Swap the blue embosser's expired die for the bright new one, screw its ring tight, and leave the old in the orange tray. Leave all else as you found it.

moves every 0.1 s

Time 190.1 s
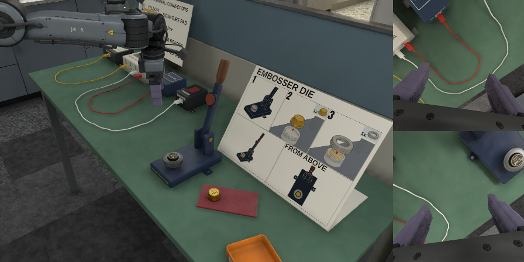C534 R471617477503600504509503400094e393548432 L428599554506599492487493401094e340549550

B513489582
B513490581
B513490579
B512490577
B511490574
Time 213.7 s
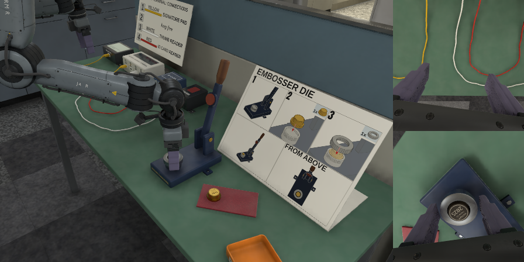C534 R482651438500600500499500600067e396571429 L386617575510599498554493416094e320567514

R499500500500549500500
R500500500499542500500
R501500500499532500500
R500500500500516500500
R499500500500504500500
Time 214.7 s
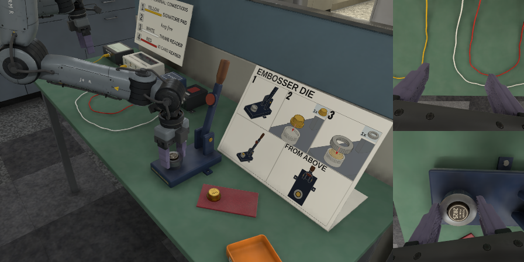C534 R482651437500600500562500578057e396571435 L386617575510599498554493416094e320567514

R500500500500500500490
R500500500500500500490
R500500500500497500490
R500500500500485500500
R500500500500472500500
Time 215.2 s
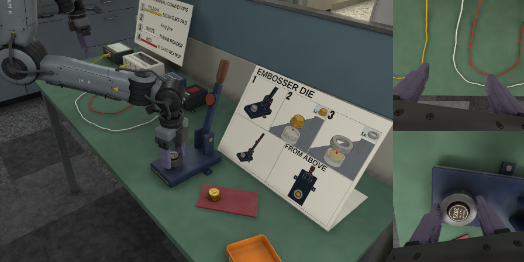C534 R482651437500600500549500587057e396571434 L386617575510599498554493416094e320567514

R500500500500460500500
R500500500500452500500
R500500500500449500500
R500500500500448500500
R500500500500448500500
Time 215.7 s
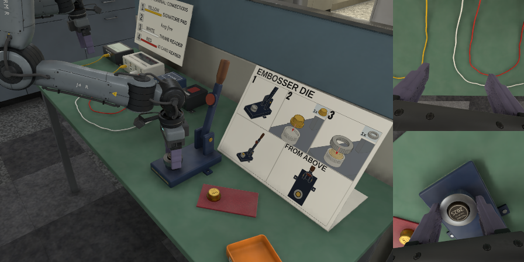C534 R482651438500600500469500595057e396571427 L386617575510599498554493416094e320567514

R500499500500449500500
R500499500500449500500
R500499500500448500500
R500499500500448500500
R500499500500449500500
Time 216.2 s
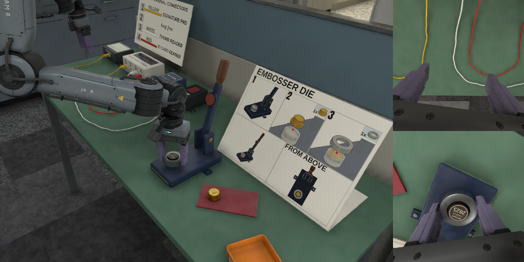C534 R482651438500600500402500517057e401571417 L386617575510599498554493416094e320567514

R500499500500449500500
R501499500500449500500
R501499500500449500500
R501499500500449500500e524492471
R501499500500449500500
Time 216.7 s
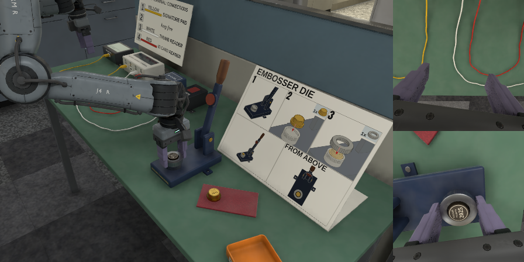C534 R482651438500600500431500428057e413568402 L386617575510599498554493416094e320567514

R501499500500449500500
R501499500500448500500e528486473
R501498500500448500500
R501498500500449500500
R501498500500449500500e527484482
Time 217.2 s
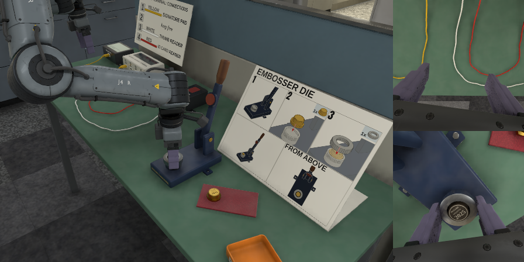C534 R482651438500600500522500403057e429560387 L386617575510599498554493416094e320567514

R501498500500449500500
R501498500500451500500
R501498500500458500500e520486491
R501498500500468500500
R501498500500483500500
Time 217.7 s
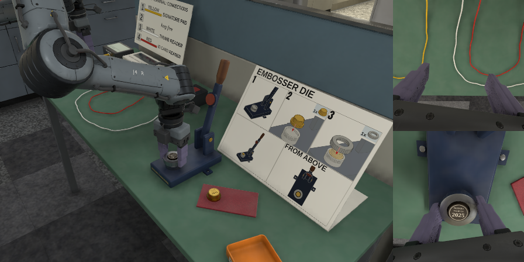C534 R482651437500600500584500445057e440552381 L386617575510599498554493416094e320567514

hold
hold
R500500500500500500500
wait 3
R500500500500500500510
hold
hold
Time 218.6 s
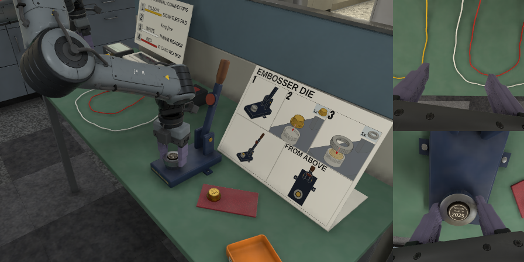C534 R482651437500600500585500447058e441552381 L386617575510599498554493416094e320567514

hold
hold
hold
R500500500500502500500
R500499500500513500500
R500499500500526500500
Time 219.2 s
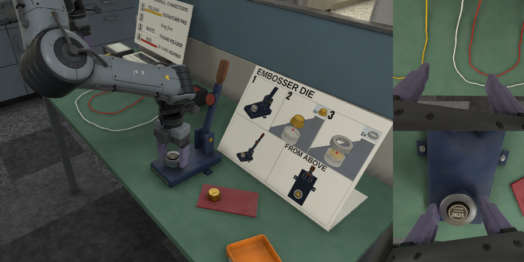C534 R482651437500600500582500443067e440552381 L386617575510599498554493416094e320567514

R500499501500538500500e481512508
R500500500500546500500
R499501500500550500500e474517515
R500500500499551500500
R500500500499551500500e472517521
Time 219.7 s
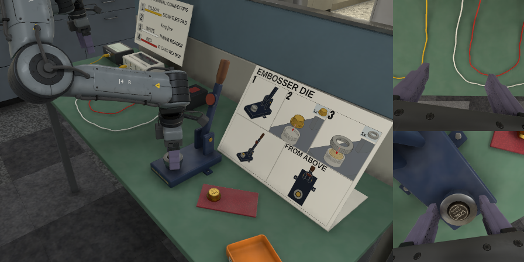C534 R482650438500600500506500400067e428560388 L386617575510599498554493416094e320567514

R501500500500551500500
R499501500500551500500e472516526
R500500500499551500500
R500500501499551500500
R501500500499551499500e473510531
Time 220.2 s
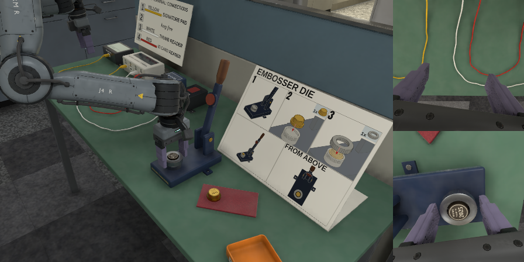C534 R482650438499600500420500440067e413568403 L386617575510599498554493416094e320567514

R501500500500551499500
R499500500500551500500
R501500500499551500500
R501500500499551500500
R500500500500551499500
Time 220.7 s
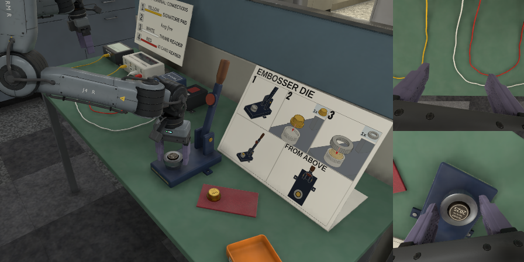C534 R482651437499600500406499534067e401571419 L386617575510599498554493416094e320567514

R500500500500550499500
R500500500499550500500
R501500500499551500500
R501500500500551499500
R500500500500550499500
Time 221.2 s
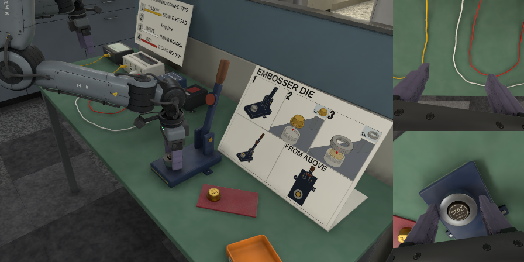C534 R482651438500600500476500597067e396571427 L386617575510599498554493416094e320567514

R500500500500550500500
R500500500500550500500
R500500500499544500500
R500500500499534500500
R500500500500519500500
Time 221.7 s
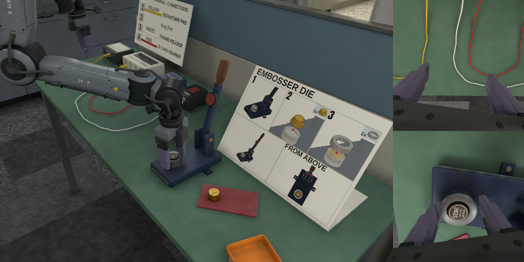C534 R482651438500600500558500582067e395571434 L386617575510599498554493416094e320567514

R500500500500506500500
hold
R500500499500500500460
R500501500500500500460
R500500501500500500460
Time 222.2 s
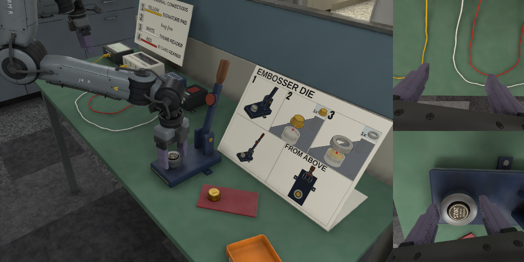C534 R482651438500600500562500578067e395571434 L386617575510599498554493416094e320567514

R500500500
R500500499500500500460
R500500500500499500490
R500500500500498500490
R500500500500488500490
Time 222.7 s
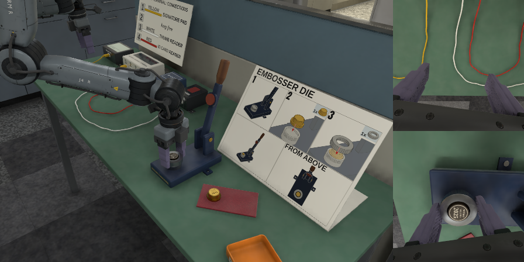C534 R482651438500600500561500579057e395571434 L386617575510599498554493416094e320567514

R500500500500474500500
R500500500500462500500
R500500500500453500500
R500500500500449500500
R500499500500448500500
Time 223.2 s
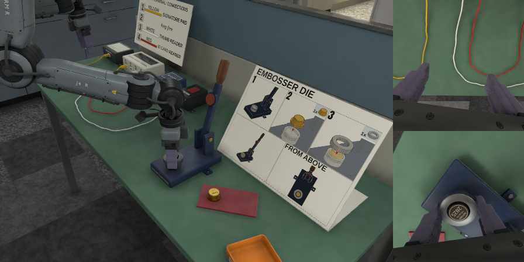C534 R482651438500600500493500600057e396571429 L386617575510599498554493416094e320567514

R500499500500448500500
R500499500500448500500
R500499500500448500500
R500499500500449500500
R500499500500449500500
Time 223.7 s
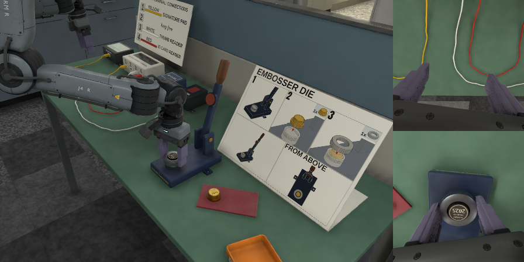C534 R482651438500600500418500557057e399571420 L386617575510599498554493416094e320567514

R501499500500448500500
R501499500500448500500
R501498500500448500500
R501498500500448500500
R501498500500448500500
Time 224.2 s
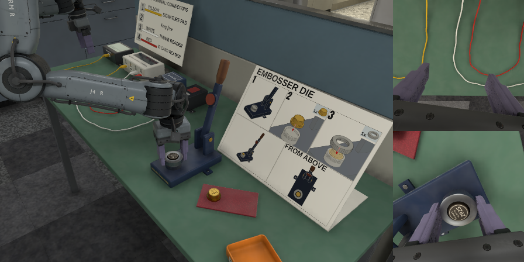C534 R482651438500600500411500455057e410570407 L386617575510599498554493416094e320567514

R501498500500448500500
R501498500500448500500
R501498500500449500500e527485472
R500498500500449499500
R500498500500448499500e527483477
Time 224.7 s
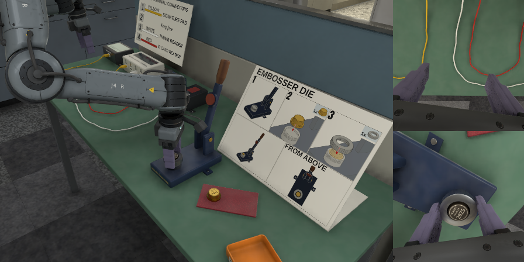C534 R482651438500600500488500401057e425562390 L386617575510599498554493416094e320567514

R500498500500448500500
R500497500500449500500e527484485
R500497500500450500500
R500497500500456500500
R501498500500465500500e517489494
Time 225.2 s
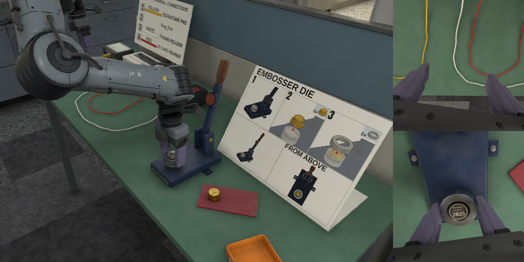C534 R482650437500600500573500432057e439553381 L386617575510599498554493416094e320567514

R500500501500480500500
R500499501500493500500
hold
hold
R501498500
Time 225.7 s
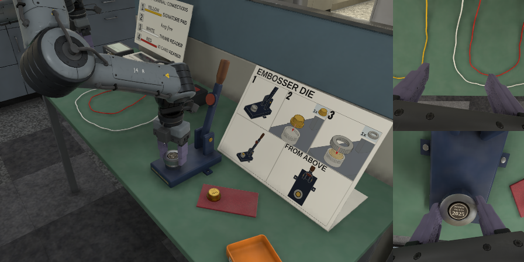C534 R482650438500600500585500447057e441551380 L386617575510599498554493416094e320567514

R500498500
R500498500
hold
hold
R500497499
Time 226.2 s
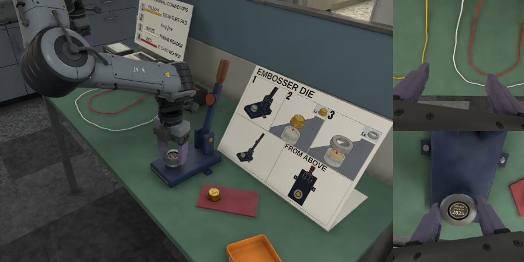C534 R482649438500600500585500447057e441551380 L386617575510599498554493416094e320567514

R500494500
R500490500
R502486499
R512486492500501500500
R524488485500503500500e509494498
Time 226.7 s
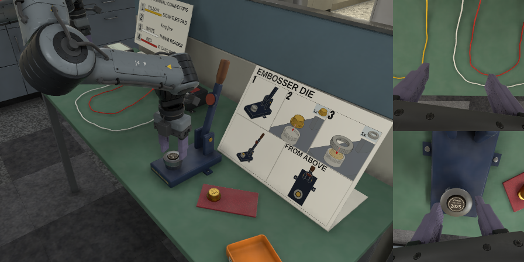C534 R484643436500600500584500446047e443549378 L386617575510599498554493416094e320567514

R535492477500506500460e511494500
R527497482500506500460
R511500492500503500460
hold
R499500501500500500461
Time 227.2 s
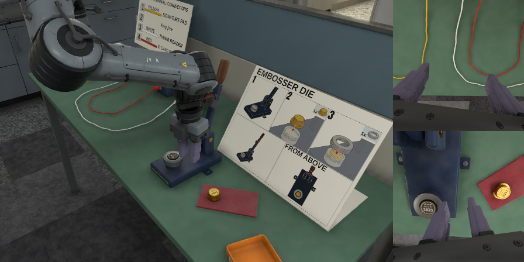C534 R494641429500600500580500440024e446547378 L386617575510599498554493416094e320567514

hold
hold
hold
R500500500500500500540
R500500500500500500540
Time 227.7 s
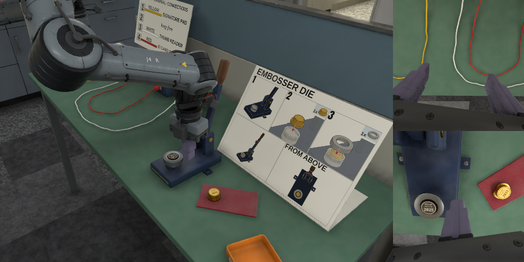C534 R494641430500600500580500440000e446547378 L386617575510599498554493416094e320567514

R500500500500500500540
R500500500500500500540
R500500500500500500540
R500500500500500500540
R500500500500500500540
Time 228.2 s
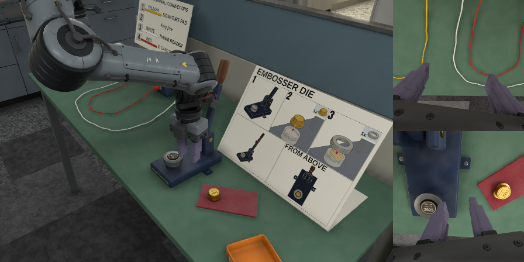C534 R494641430500600500580500440040e446547378 L386617575510599498554493416094e320567514

R500500500500500500540
hold
hold
hold
hold
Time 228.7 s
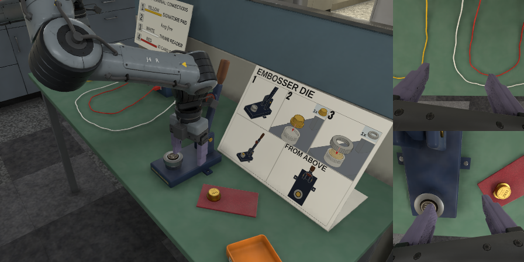C534 R494641430500600500580500440076e446547378 L386617575510599498554493416094e320567514

R496500502500502500500
R489500507500506500500
R481501512500514500500
R475503516500524500500
R477508515500523500500
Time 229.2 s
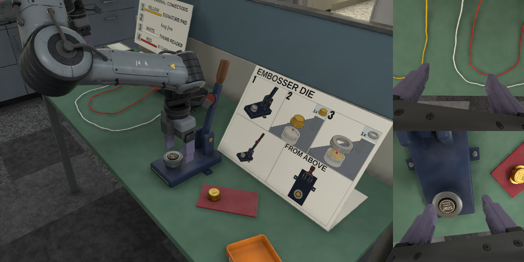C534 R486642435500600500562500421076e441550379 L386617575510599498554493416094e320567514

R484517511500512500500e485513509
R491521506
R496518502
R500510500500500500460
R500504500500500500460
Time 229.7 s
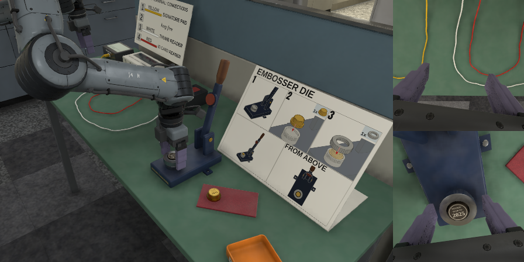C534 R482650437500600500557500418076e437554382 L386617575510599498554493416094e320567514

R500501500500500500460
hold
R500500500500500500460
R500500500500500500490
R500500500500500500490
R500500500500500500490
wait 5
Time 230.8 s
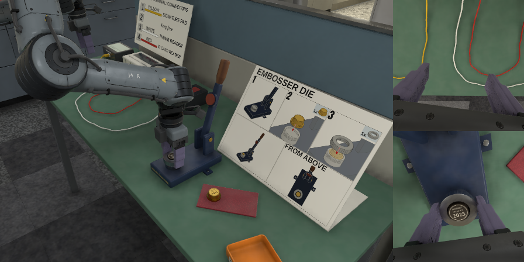C534 R482651437500600500557500418057e437554382 L386617575510599498554493416094e320567514

R500499500500493500500
R500499500500486500500
R500499500500483500500
R500498500500481500500
R500498500500481500500
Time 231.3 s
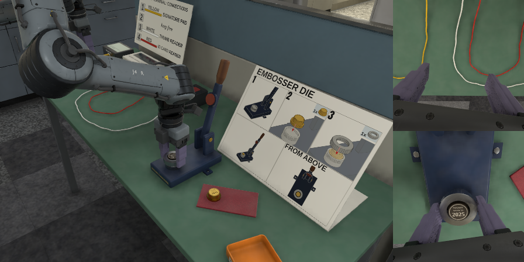C534 R482650437500600500575500434058e440552381 L386617575510599498554493416094e320567514

R501498501500483500500e506496498
R501497501500489500500
hold
R501497501
hold
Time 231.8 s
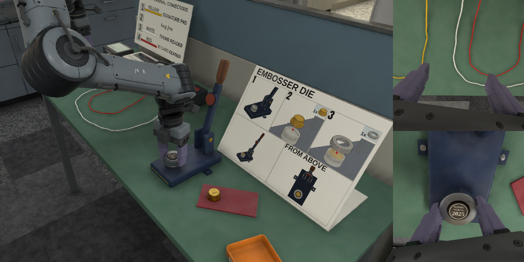C534 R482650437500600500583500444056e442551381 L386617575510599498554493416094e320567514

hold
hold
R501497501
R501494501
R501489501
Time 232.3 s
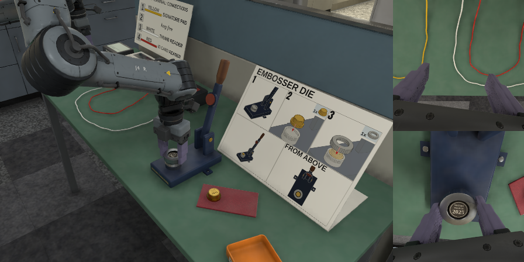C534 R482648438500600500583500445056e442550380 L386617575510599498554493416094e320567514

R502486498
R511485491500501500500
R522486484500503500500
R534490477500506500500e511493499
R541495473500509501500e512495502
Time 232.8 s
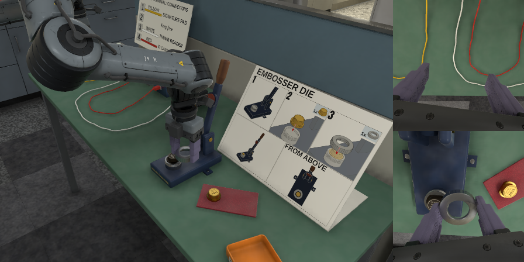C534 R494641430500600500579500439056e446546378 L386617575510599498554493416094e320567514

R543498471500514500500e514496504
R544499471499518499500e515497506
R544500471500520499500e516499509
R544501471500521500500e518499512
R544504471500520500500e521500516
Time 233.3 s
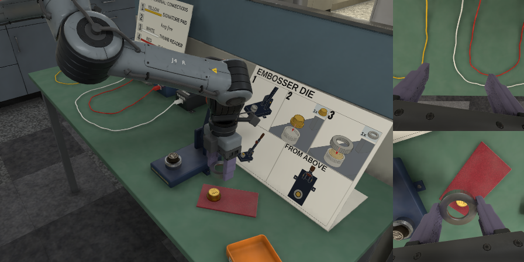C534 R518642413499600500553501415056e455545382 L386617575510599498554493416094e320567514

R542511473500517499500e523500521
R532525480499512499500e522503527
R521536486499508499500e521506532
R510535493499505499500e515507528
R503527497e510506521
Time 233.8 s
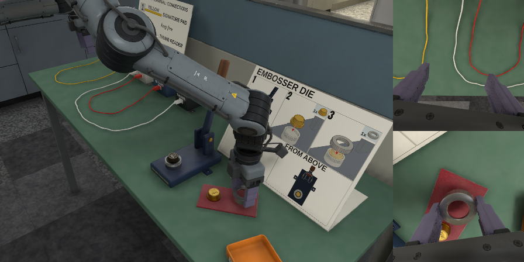C534 R530656405500600500537500407056e467547397 L386617575510599498554493416094e320567514

R501518499e506504515
R500512500500500500500e504502511
hold
hold
R500501500
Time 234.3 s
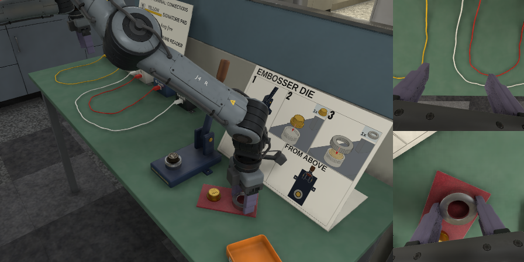C534 R530661405500600500537500407056e469548402 L386617575510599498554493416094e320567514

hold
hold
R500500500
hold
hold
hold
R500500500500500500515
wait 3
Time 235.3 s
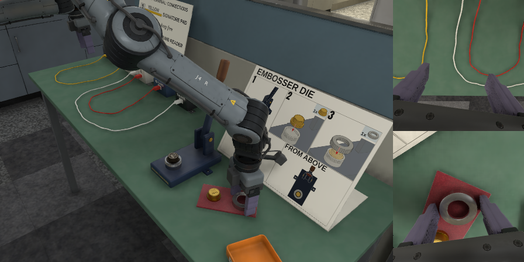C534 R530661405500600500537500407069e469548402 L386617575510599498554493416094e320567514

hold
hold
hold
R500493500
R500484501
R498471501500501500500
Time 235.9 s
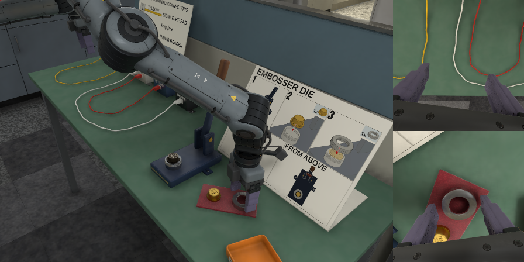C534 R530656405500600500536500407071e467548399 L386617575510599498554493416094e320567514

R495460503501502499496
R485460509501503497500
R473466517501504496491e466499466
R463480524501506494500e459504472
R459493528501508492493e455506477
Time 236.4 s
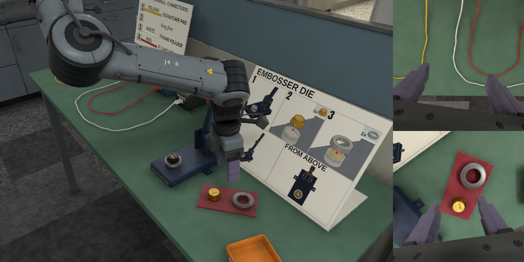C534 R518639414509600500528498404058e451546381 L386617575510599498554493416094e320567514

R457499529502509490500e453506481
R457500529503510490495e452505484
R457500529504510491500e455503487
R458500529503508491494e459500490
R458502528502506493500e466498492
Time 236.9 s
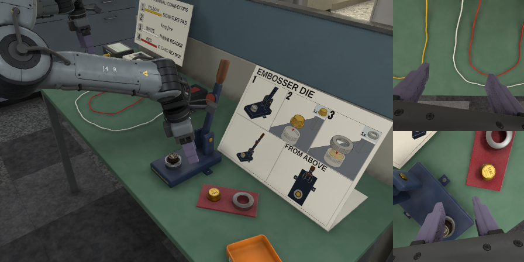C534 R494639430527596502512499401047e427548373 L386616575510599498554493416094e320567514

R458506527502504495500e476498494
R469513521502503497500
R481519513
R492518506500500499500
R498515501
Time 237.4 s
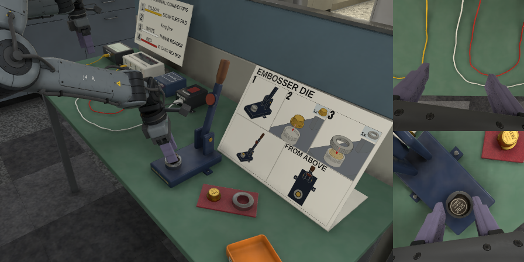C534 R482647438531595502508500400047e421549372 L386616575510599498554493416094e320567514

R500509500
hold
hold
R500500500500500500460
R500500500500500500460
R500500500500500500460
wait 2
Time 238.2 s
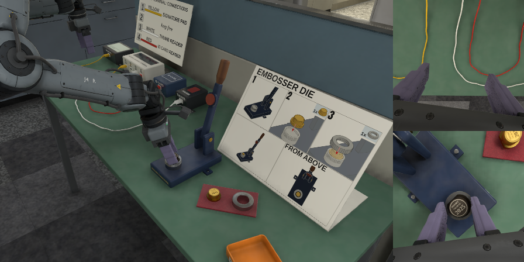C534 R482648438531595502508500400034e421549373 L386617575510599498554493416094e320567514

R500500499500500500466
hold
R500495500
R501490500
R505484494500501500500
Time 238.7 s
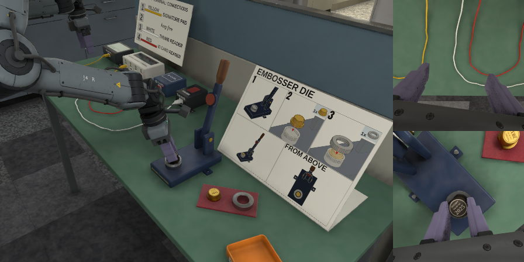C534 R482646438531595503508500400029e421548372 L386617575510599498554493416094e320567514

R510480485
R517484473500503501500e495491492
R524492463500505501500e497492494
R526498459500506500500e502493494
R527500457500508500500e504495495
